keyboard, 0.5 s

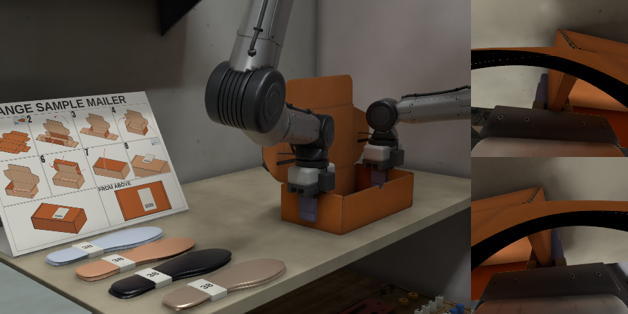R 348 356 1417, 0 100 0, 70 -1 72, 9. L 154 363 1215, 0 100 0, 70 0 72, 9. Base. Camera 1193, 0 20 98, 100 1 0

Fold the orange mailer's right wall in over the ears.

R> f15 x1 L> f5 s1 x1
